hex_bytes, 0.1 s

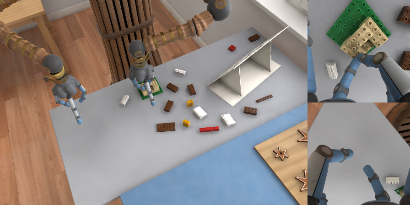R -514 1073 814, 0 100 0, 93 0 38, 41, tips 0 -30 179, 146 0 157, 0 30 179, -146 0 157. L -159 1131 934, 0 100 0, 93 0 38, 0, tips 0 7 178, 133 0 168, 0 -7 178, -129 0 170. Base. Camera 1197, -8 81 59, 100 9 0

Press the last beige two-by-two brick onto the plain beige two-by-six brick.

800800800800800800C9C80080080080080080080080080080080080080380281E800800800FF88007C97D17EA80080E8018407B283180081E800800800
